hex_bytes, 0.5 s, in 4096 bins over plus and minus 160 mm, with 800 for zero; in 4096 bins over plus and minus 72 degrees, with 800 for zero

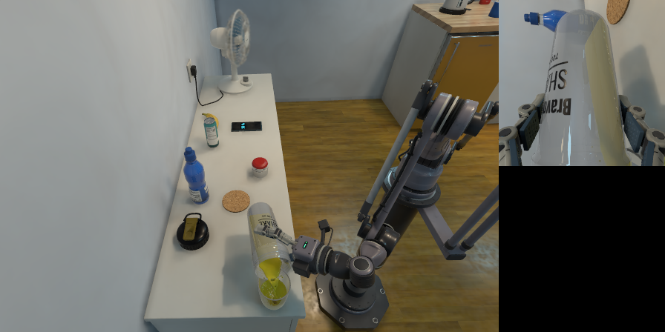R 16 618 369, -82 28 49, 27 96 -9, 81. Camera 1558, -3 69 72, 100 4 0

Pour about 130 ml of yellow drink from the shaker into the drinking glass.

800800800800800800540
